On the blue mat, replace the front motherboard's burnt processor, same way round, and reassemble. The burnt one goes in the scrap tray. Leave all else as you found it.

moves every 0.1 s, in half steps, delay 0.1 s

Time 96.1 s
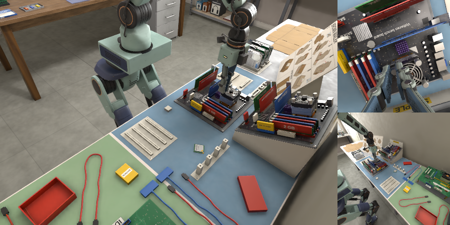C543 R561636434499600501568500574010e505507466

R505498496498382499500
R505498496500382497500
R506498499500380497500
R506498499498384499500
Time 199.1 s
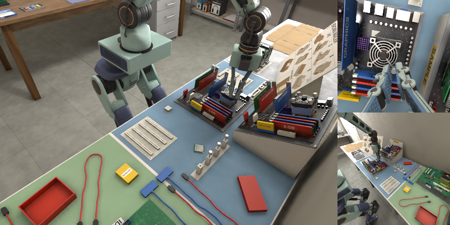C543 R570635425500600500598500480010e511511463

R500496500498382499500
R501496498499382502500
R501496498499382502500
R501496498498382499500
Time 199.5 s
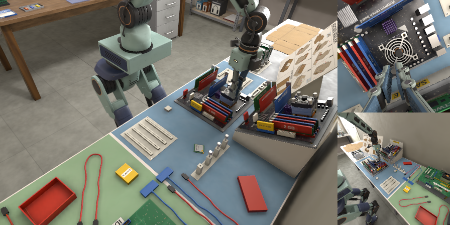C543 R570635425500600500576500564010e508511458

R500496500498382499500
R500494500497382500500
R500494500499382502500e480506470
R500494500500382500500
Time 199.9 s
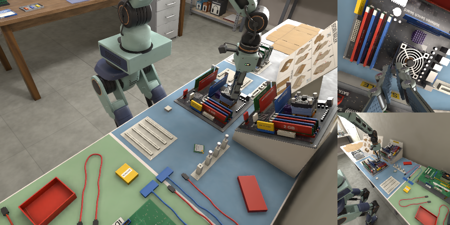C543 R570635425500600500497500600010e505512453

R500494500500384500500
R500494500500380500500
R500494500500384500500
R500494500500384500500
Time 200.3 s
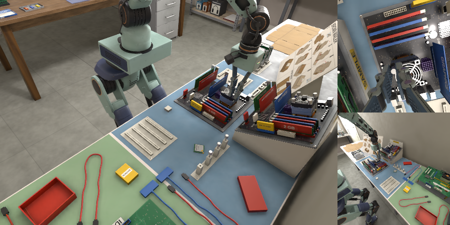C543 R570635425500600500420500560010e501514446

R500494500500384500500
R500494500500382500500
R500494500500384500500
R500492500500384500500
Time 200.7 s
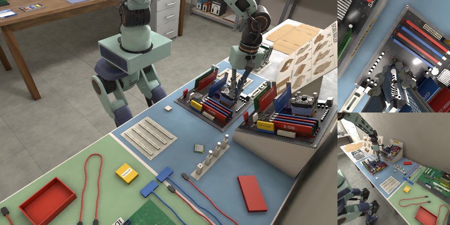C543 R571635425500600500403500477010e497517439

R500492500500394500500e480520464
R499496502500410500500e482520468
R499504502500448500500
R499502502500484500500
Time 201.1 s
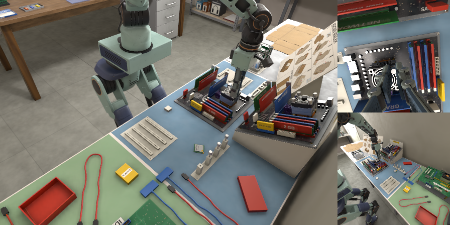C543 R571634425500600500443500418010e493521432

hold
hold
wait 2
R500484500
R500464500
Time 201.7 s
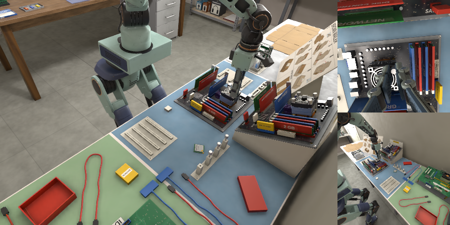C543 R571634425500600500445500417010e493522432

R499438502500512500500
R496424495500528500500
R483432469502554501500
R469450441502582501500
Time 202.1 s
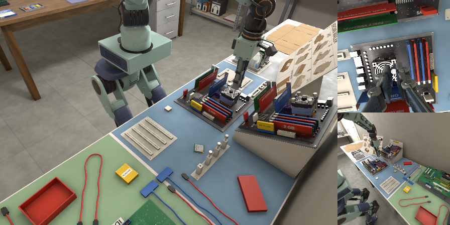C543 R570622425501600500437500423010e490516437

R458474420502600501500
R454490409500606500500
R450498404500610500500
R451500407500608500500
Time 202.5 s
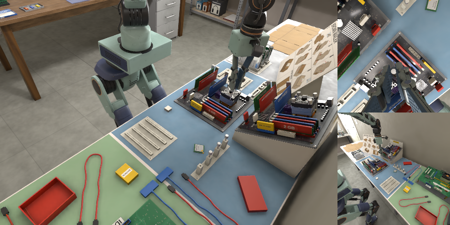C543 R562615409500600501401500483010e486513440

R452500408497608500500
R452500405497610500500
R450500404500610500500
R450500404500610500500e501520473
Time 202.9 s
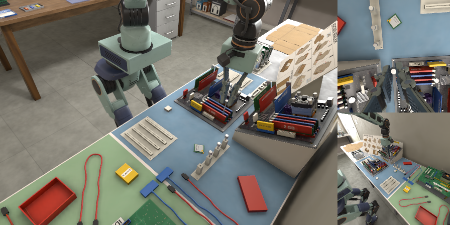C543 R551615388500600500421500561010e485514439

R453500406500608500500
R452502405499612502500
R452508408497610500500
R454518409497608500500
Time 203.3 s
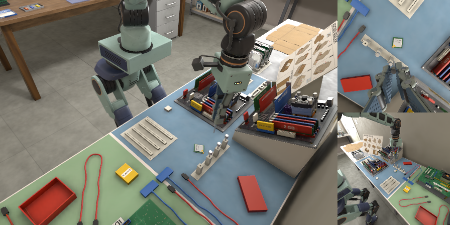C543 R540615367500600501492499600010e487519432

R462538425498594499500
R473556444500580500500
R485554471500550500500
R496540489497524500500
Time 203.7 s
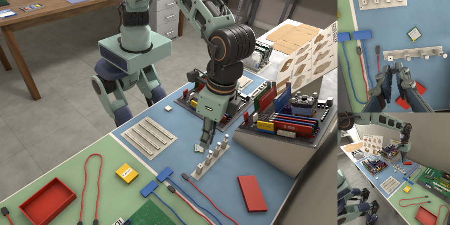C543 R532623351500600501561499580010e490528424

R500520500
hold
hold
R500500500
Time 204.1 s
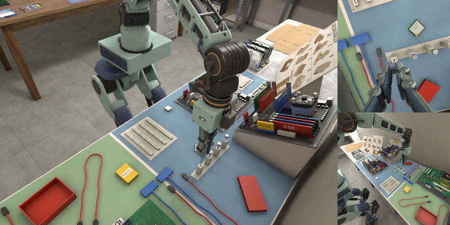C543 R531628350500600500569500573010e491530423

hold
R500502500
R500504503
R500506503
R502506501
R500508500
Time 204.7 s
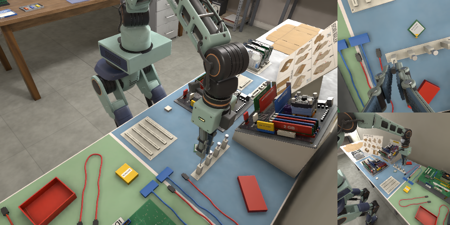C543 R531629350500600500569500573010e491530423

R500510500
R500508500
hold
hold
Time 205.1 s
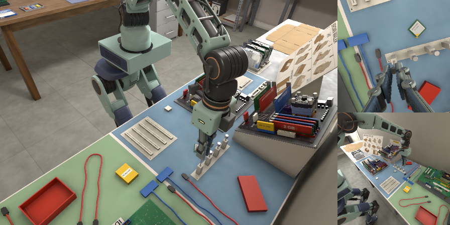C543 R531631350500600500569500573010e491530423

hold
R500506500
R500514500
R500518500
R500516500
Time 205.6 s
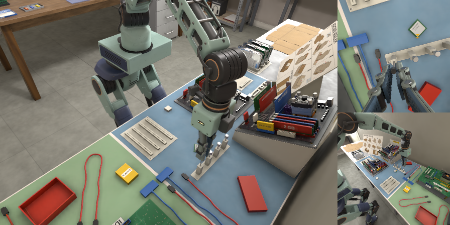C543 R531633350500600500569500573010e491531422

R500516500
R501516498
R501516498
R500516500
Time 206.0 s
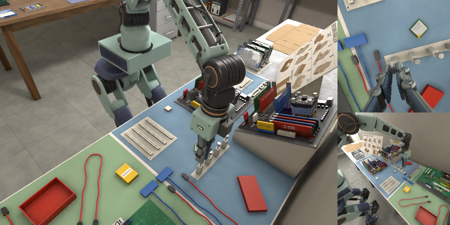C543 R531636350500600500569500573010e491532421

R500516500
R500514500
R500508500
hold
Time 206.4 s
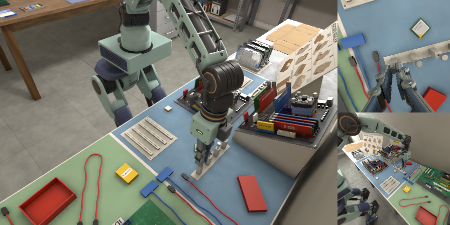C543 R531640350500600500569500573010e492533420

R500500500
hold
R500500500500500500510
R500500500500500500508
hold
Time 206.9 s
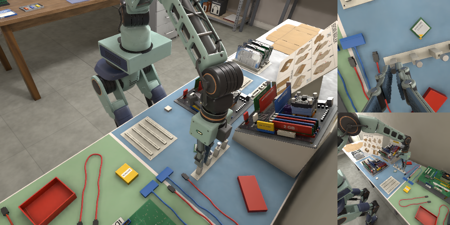C543 R531640350500600500569500573013e492533420

hold
R500496500500500500540
R500478500500500500540
R502458504500500500540
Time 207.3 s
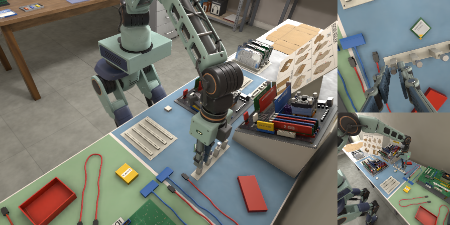C543 R531640350500600500569500573021e492533420

R512446527500500500540
R526446555501500498530
R538462582
R544484594
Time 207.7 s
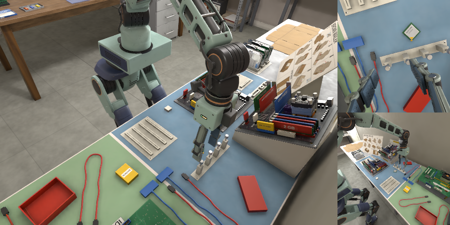C543 R534629356500600500569500573072e491526426

R546498598e508462549
R545500600e508466546
R545500600e510470546
R549500601e513474545
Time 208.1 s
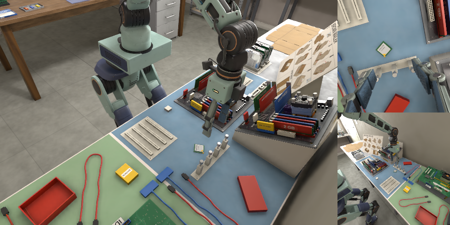C543 R544627377500600499569500573074e493517438

R546500598e513478543
R546500601e514478541
R546500601e515482539
R546500598
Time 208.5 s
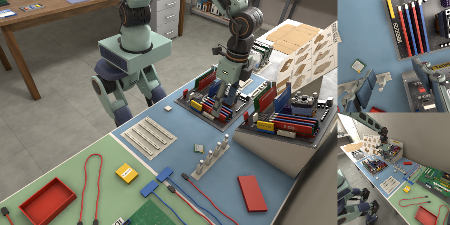C543 R554627399500600500569500573074e496511448

R546500598
R546502601
R543504591
R536510578
